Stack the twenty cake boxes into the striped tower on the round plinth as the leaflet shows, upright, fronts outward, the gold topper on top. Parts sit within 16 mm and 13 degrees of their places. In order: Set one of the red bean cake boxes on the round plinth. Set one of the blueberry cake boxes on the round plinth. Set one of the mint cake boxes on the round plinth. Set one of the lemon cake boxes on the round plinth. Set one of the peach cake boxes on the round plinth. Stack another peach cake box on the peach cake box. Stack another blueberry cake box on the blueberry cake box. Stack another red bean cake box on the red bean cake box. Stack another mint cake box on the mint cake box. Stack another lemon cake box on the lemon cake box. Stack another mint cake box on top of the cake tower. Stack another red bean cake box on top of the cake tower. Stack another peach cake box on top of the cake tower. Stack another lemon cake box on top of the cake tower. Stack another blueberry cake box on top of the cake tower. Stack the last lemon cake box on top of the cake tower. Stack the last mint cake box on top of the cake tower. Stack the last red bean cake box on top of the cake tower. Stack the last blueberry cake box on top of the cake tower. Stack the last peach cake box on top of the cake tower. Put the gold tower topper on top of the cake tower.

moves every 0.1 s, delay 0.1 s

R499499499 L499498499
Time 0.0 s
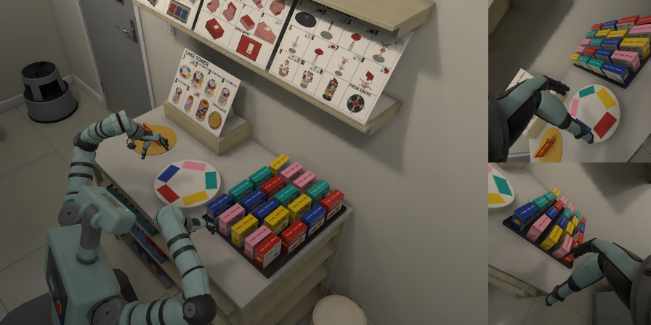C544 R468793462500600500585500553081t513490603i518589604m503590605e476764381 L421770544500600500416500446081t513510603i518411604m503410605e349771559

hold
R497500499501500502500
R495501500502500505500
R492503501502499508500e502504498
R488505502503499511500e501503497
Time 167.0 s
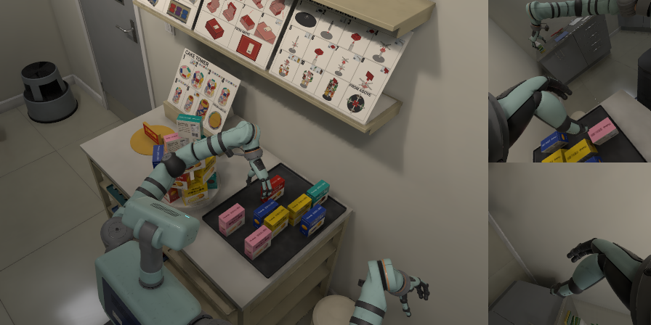C544 R624766387538584460573500568060t513503605i517575606m503576606e555758332 L517767493485598485430500571061t512497604i518424605m503424605e443754510

hold
hold
hold
L498507500
L500518499e504520502
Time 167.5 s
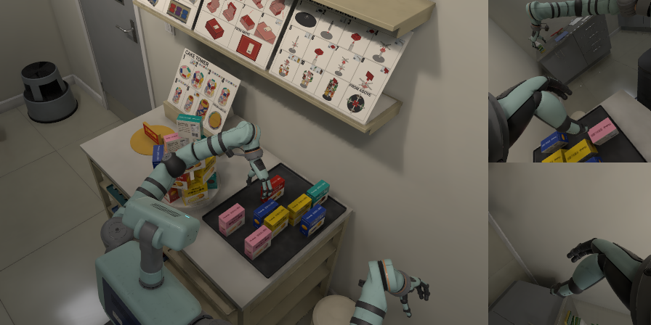C544 R624766387538584460573500568060t513503605i517575606m503576606e555758332 L517767492485598485430500571061t512497604i518424605m503424605e443755511

L501534499
L502549499500501500500
L503559498
L503561498
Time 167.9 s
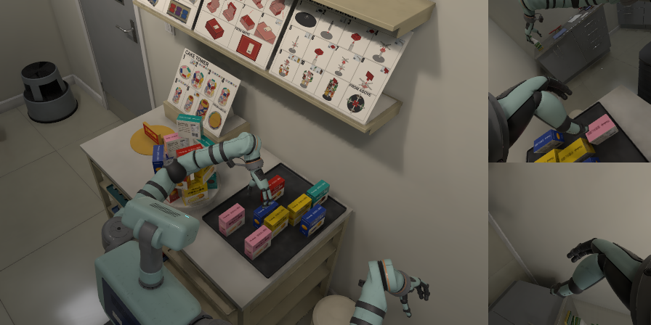C544 R624767387538584460573500568060t513503605i517575606m503576606e555757332 L518785492485598485430500572061t512497604i518424605m503424605e442770513

L503556498
L502549498500501499500
L501540498
L500530498
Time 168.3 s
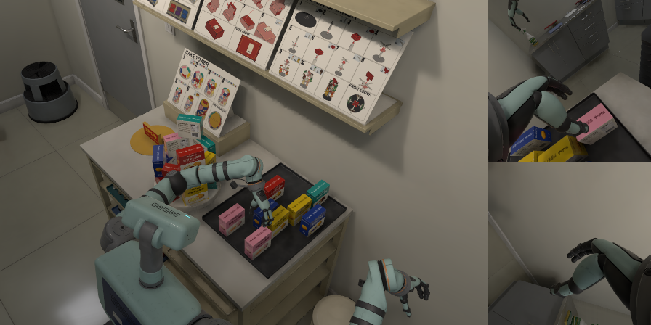C544 R624766387538584460573500568060t513503605i517575606m503576606e555757331 L520809491485598485431500572061t512497604i518424605m503424605e442784512

L500519499
L499511500
L499505500
hold
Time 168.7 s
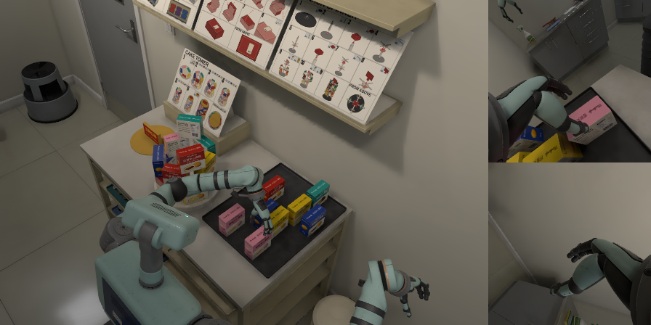C544 R624766387538584460573500568060t513503605i517575606m503576606e555757331 L521818491485598485431501572061t512497604i518424605m503424605e442788511

hold
hold
hold
L498504500
L499512500501500500500
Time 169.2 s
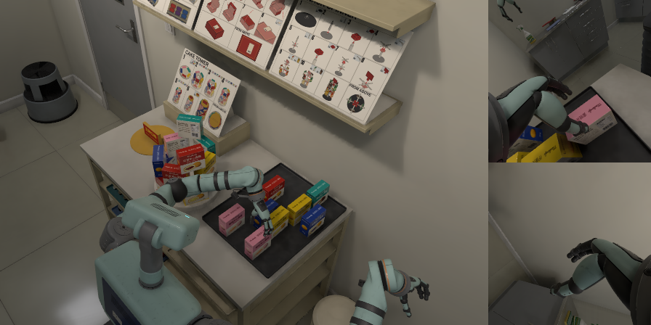C544 R624766387538584460573500568060t513503605i517575606m503576606e555757332 L521819491485598485431501572061t512497604i518424605m503424605e442788511

L499521500
L499527500t500496500i500505500m500503500
L499526500500500500500t500490500i500510500m500509500
L498520499t500496500i500505500m500506500
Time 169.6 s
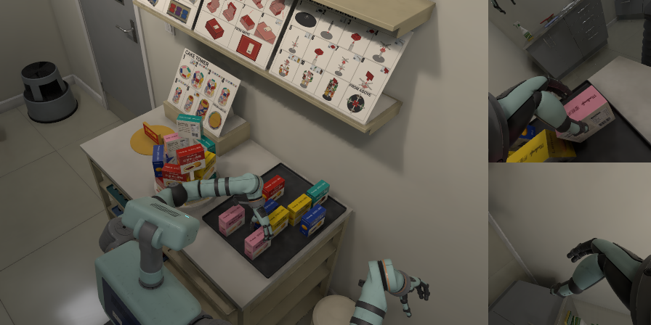C544 R624767387538584460573500568060t513503605i517575606m503576606e555757332 L521830491485598486431500573054t512494604i518429605m503427605e442794510

L498514499t501491500i499506500m501503500
L498507500t500498500i500502500m500502500
L498503500t501500500i500505500m500505500
L499500500t500502500i500500501
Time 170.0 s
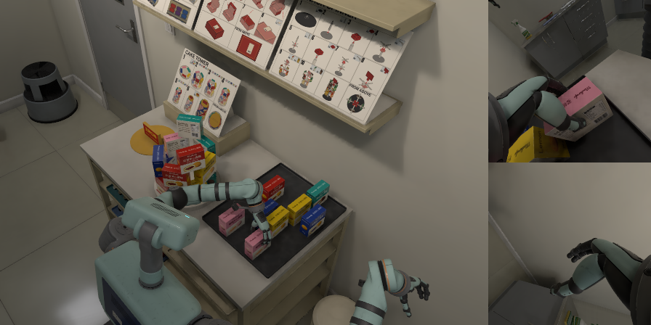C544 R624766387538584460573500568060t513503605i517575606m503576606e555757332 L521834491485598486431500572045t513490604i518433605m503432605e441797509

Lt500498500i500501500m501500500
Lt500485498i500507499m500502499
Lt501474495i499515497m500506498
Lt502470493i499519496m500510498
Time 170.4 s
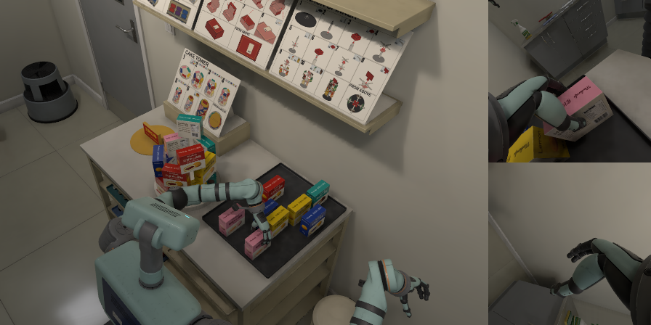C544 R624767387538584460573500568060t513503605i517575606m503576606e555757332 L521835491485598486431500572042t513488604i518434605m504433605e441797509

Lt502473493
L499498499i500519496m500511498
Lt502477495i500516497m500510498
Lt502480496i500514497m500508498
Lt502483497i500512498m500506499
Lt501486498i500510499m500504499
L498497500t501489498i500507499
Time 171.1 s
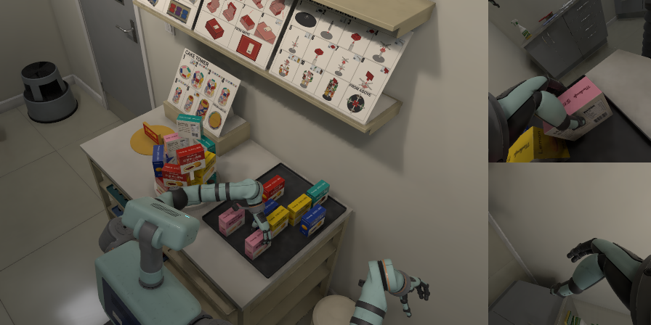C544 R624766387538584460573500568060t513503605i517575606m503576606e555757332 L521834491485598486431500572040t513487605i518435605m503434605e441797509

L498495500t501490499
L499485500
L499471500t501486498i499510499m500505499
L498456500t501482497i499511498m500506499
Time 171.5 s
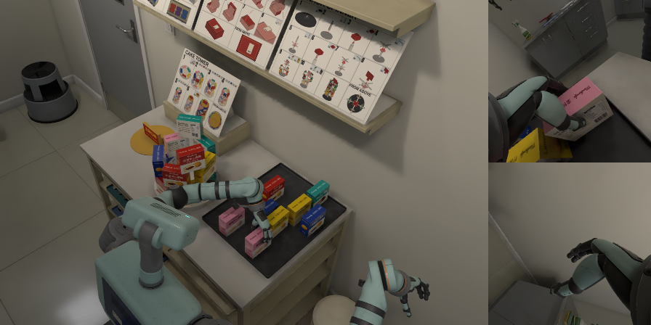C544 R624766387538584460573500568060t513503605i517575606m503576606e555757332 L521830491485598486431500573041t513488605i518435605m503434605e441795509

L498441500t501481497i499512498
L496433502500498500500i500512498
L492431506500494500500i500511498
L483431514499486500500t501482497
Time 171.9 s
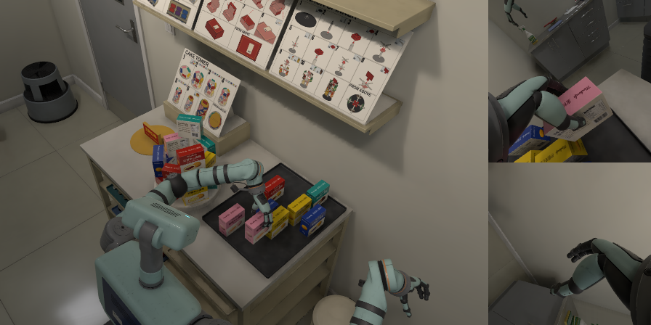C544 R624767387538584460573500568060t513503605i517575606m503576606e555757331 L521805492485598486429499571040t513488605i517435605m503435605e442782512

L473431524499477500500t501483497
L465432532500470500500t501484497i500510498
L460434536500466500500
L458439537499465500500m501505499
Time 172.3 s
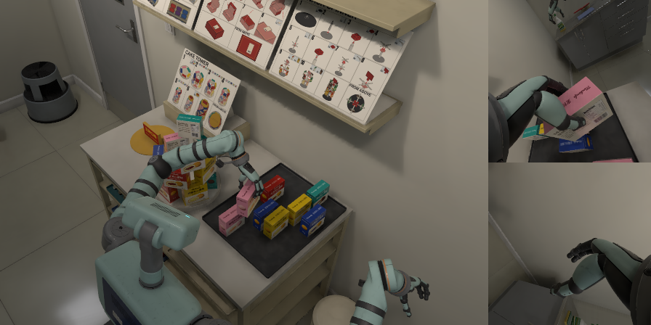C544 R624766387538584460573500568060t513503605i517575606m503576606e555757331 L506771505493598481406500533040t513488604i518435605m503435605e422761520

L459447537499464501500
L459457537500464501500
L459466537500464500500
L459476537500464500500
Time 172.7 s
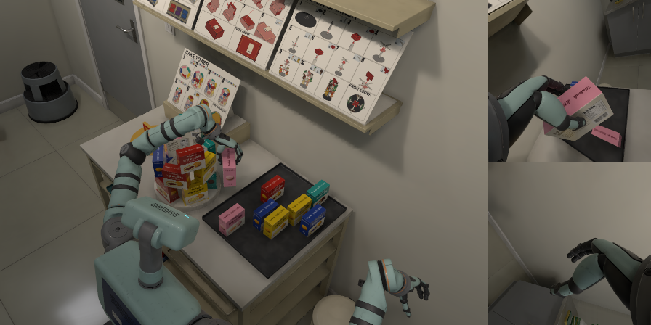C544 R624766387538584460573500568060t513503605i517575606m503576606e555758332 L489752521504598479402500478040t513488604i518435605m504435605e402748519

L459485537500463500500
L459493536501463501500
L459497536501464501500
L460498536500464500500
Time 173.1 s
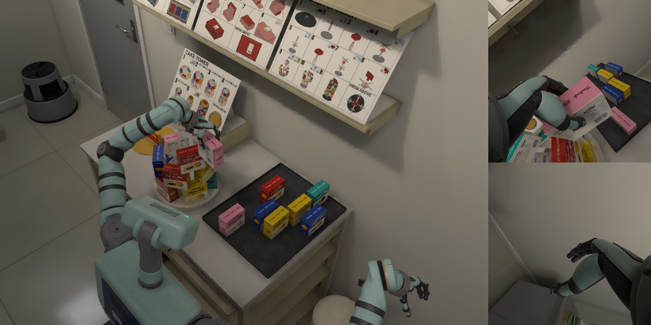C544 R624766387538584460573500568060t513503605i517575606m503576606e555758332 L471748537515598485429500429040t513488604i518435605m504435605e386745515

L460499537500464501500t502483497
L460500536501464501500
L460500536501463501500
L460499536500463501500
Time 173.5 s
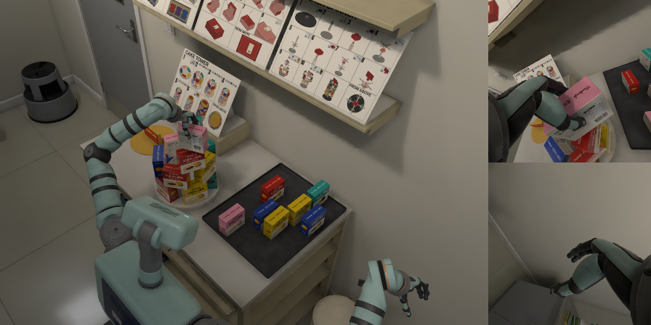C544 R624766387538584460573500568060t513503605i517575606m503576606e555758332 L453749554521598495478499403040t513488604i518435605m504435605e378744511

L461498535500464501500
L461499535501464501500
L461500536501463502500
L462500536500463502500
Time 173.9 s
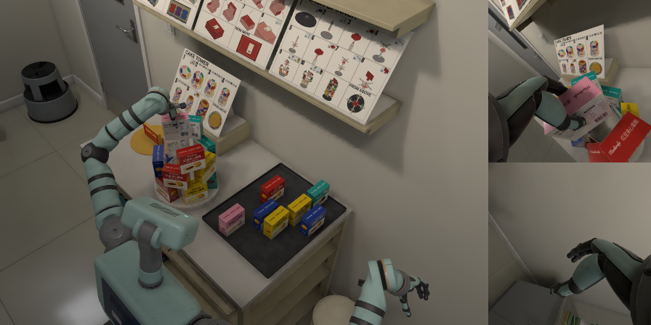C544 R624766387538584460573500568060t513503605i517575606m503576606e555758332 L435748570521598506533499406040t513488604i518435605m504435605e378743511

L463499535500464501500
L466499532501467501500
L470499528501471502500
L475499523501476502500
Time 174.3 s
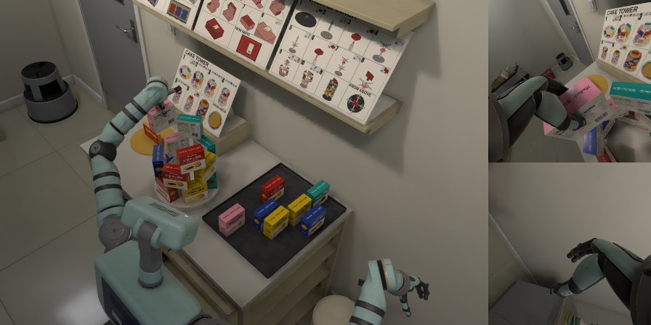C544 R624766388538584460573500568060t513503605i517575606m503576606e555758332 L420748585515598514574498433040t513488604i518435605m504435605e386741513

L481499517501482501500
L487499511501487501500
L492499506500492502500
L497499503500496502500
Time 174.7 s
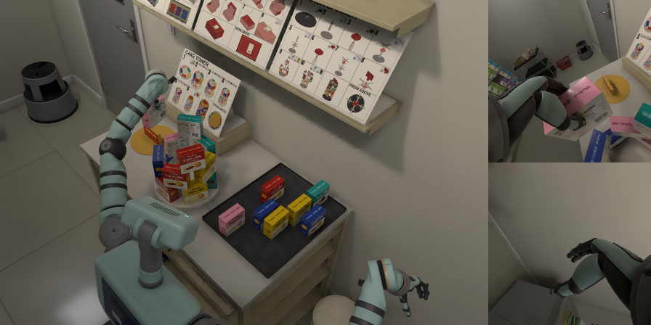C544 R624766388538584460573500568060t513503605i517575606m503576606e555758332 L413749591511598517587499451040t513488604i518435605m504435605e393741515

hold
L500499499
hold
hold
hold
